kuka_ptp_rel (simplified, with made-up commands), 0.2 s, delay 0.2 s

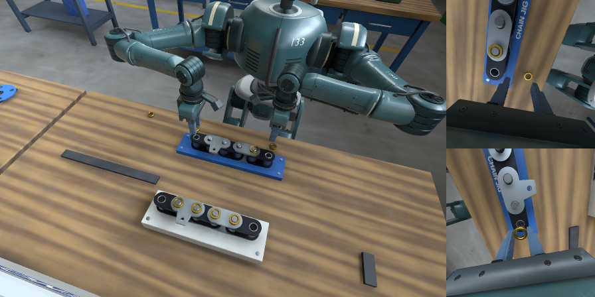R joints 89 54 -81 126 -86 97 -18, 357 -191 114, 0 0 -100, 100 0 0, 26. L joints 97 29 -89 130 -83 89 12, 292 63 109, 0 -1 -100, -100 -2 0, 43. Torso joints 370. Base. Camera 842 30 673, -60 -15 -78, -29 96 4

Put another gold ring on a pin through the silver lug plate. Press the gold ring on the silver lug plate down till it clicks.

R: PTP_REL {A1 -0.86, A2 -2.61, A3 -0.72, A4 -0.51, A5 -1.36, A6 -0.68, A7 1.99}
R: GRIP(16.7)
L: PTP_REL {A1 -3.29, A2 0.16, A3 -3.52, A4 0.59, A5 -5.83, A6 -1.60, A7 0.73}
